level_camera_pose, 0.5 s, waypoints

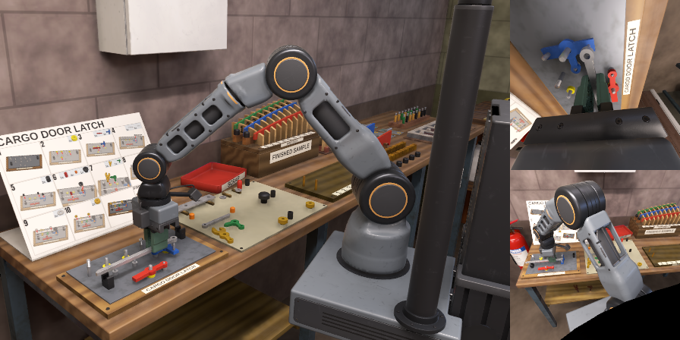R -202 500 924, 0 100 1, 76 0 -65, 9. Base. Camera 562, 1 33 94, 100 -3 0
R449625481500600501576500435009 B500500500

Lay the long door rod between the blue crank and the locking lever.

R449627481501600501576500435000
